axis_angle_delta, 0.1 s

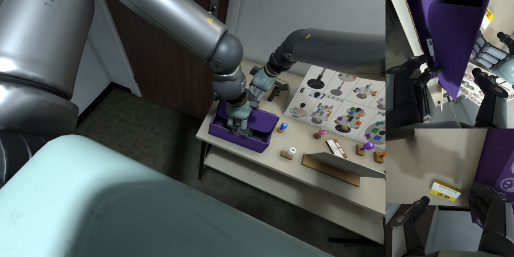R 682 25 86, 4 27 -96, -99 -7 -7, 84, tips 0 -51 145, 23 50 147, 0 50 147, -23 50 146. L 512 8 157, 38 -30 -87, 91 -2 41, 61, tips 0 56 145, 23 -48 146, 0 -22 147, -23 -48 147. Base. Head 25 60. Camera 116 30 666, 45 21 -87, 42 -91 0

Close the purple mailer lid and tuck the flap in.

right position: 0.0 0.0 0.0; rotation: 0.72 -0.56 -0.40 0.2; thumb: 0.0 0.0 0.0; index: 0.0 0.1 -0.1; middle: 0.0 0.0 0.0
left position: 0.0 -0.2 -0.6; rotation: 0.52 0.80 0.30 9.9; gripper: 6.0; thumb: 0.0 0.0 0.0; index: 0.0 0.0 0.0; middle: 0.0 0.1 0.0; ring: 0.0 0.0 0.0
base: 0.0 0.0 0.0
